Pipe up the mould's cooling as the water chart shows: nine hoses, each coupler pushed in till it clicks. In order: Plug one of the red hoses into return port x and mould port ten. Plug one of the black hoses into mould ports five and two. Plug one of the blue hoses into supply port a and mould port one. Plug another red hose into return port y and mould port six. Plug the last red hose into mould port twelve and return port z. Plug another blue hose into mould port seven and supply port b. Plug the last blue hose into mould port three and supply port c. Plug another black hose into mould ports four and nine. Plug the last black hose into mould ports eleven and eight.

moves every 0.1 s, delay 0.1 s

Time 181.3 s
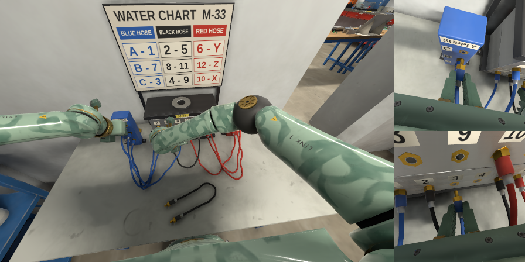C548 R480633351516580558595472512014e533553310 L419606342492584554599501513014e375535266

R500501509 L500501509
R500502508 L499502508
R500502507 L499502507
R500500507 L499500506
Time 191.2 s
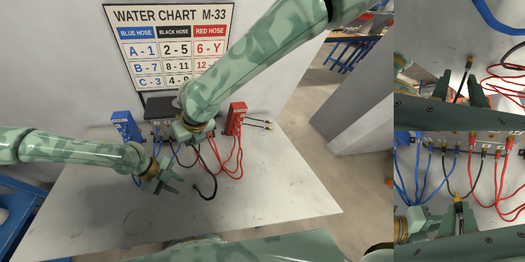C548 R495593320488597523588500547014e553490298 L483625293557582493538481591032e390547282

hold
hold
hold
hold
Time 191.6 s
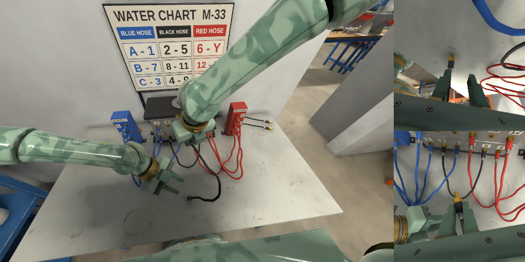C548 R495593320488597523588500547014e553490298 L483625293557582493538481590032e389547282

hold
hold
hold
hold
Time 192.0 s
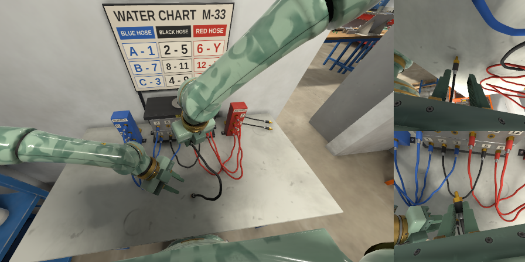C548 R495592320488597523588500547014e553490298 L483625293557582493538481590032e389547282

hold
hold
hold
L504506498499499499500
L507512497498497498500
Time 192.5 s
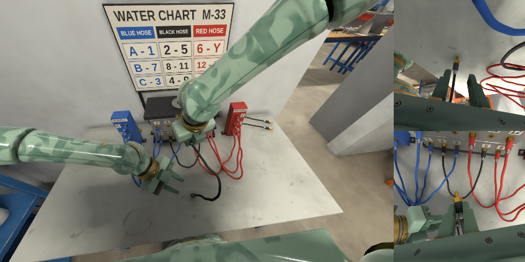C548 R495592320488597523588500547014e553490298 L483625293557582493538481590032e389547282

L510518495496496497500
L513521494496496497500
L517521493497497497500
L520518493497497498500
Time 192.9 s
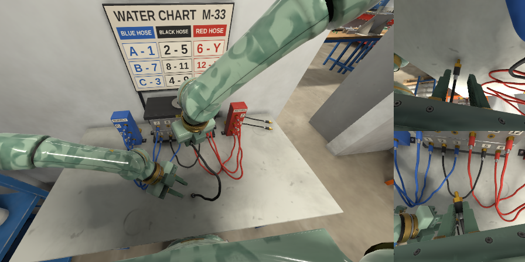C548 R495592320488597523588500547014e553490298 L487632292561579492533484593032e392554283

L518512494
L514506496500499499500
L510502497
L506501498
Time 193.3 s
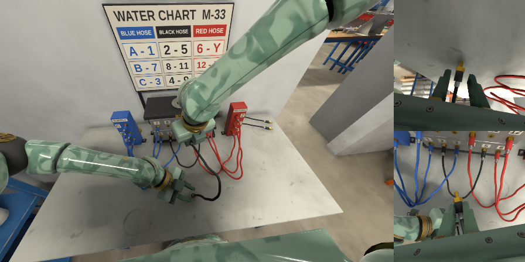C548 R495592320488597523588500547014e553490298 L494638290562578492530486594032e397560285

L503501499
hold
hold
L499499500500500500468
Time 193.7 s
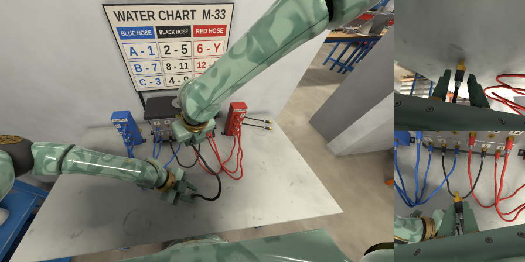C548 R495592320488597523588500547014e553490298 L496638289563577492530485594032e399562285

hold
hold
hold
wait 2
L494491501
